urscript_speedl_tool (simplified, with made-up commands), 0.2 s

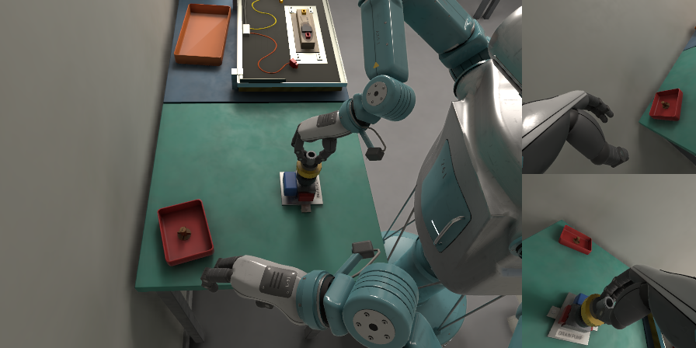R 127 635 463, 0 100 1, -96 0 28, 12, tips 15 32 124, 24 60 125, 6 59 126. L -17 539 147, -34 94 5, 89 34 -29, 60, tips 15 -9 124, 24 -84 125, 6 -84 125. Base. Camera 767, 2 84 55, 100 -3 0

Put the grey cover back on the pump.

right: speedl(in_tool([-0.001, -0.003, 0.030, 0.00, -0.02, 0.02]), a=5)
right: rq_move(255)
right: set_thumb([0.000, 0.000, 0.000])
right: set_index([0.000, 0.000, 0.000])
right: set_middle([0.000, 0.000, 0.000])
left: speedl(in_tool([0.000, 0.000, 0.000, 0.00, 0.00, 0.00]), a=5)
left: rq_move(97)
left: set_thumb([0.000, 0.000, 0.000])
left: set_index([0.000, 0.000, 0.000])
left: set_middle([0.000, 0.000, 0.000])
set_base([0.000, 0.000, 0.00])
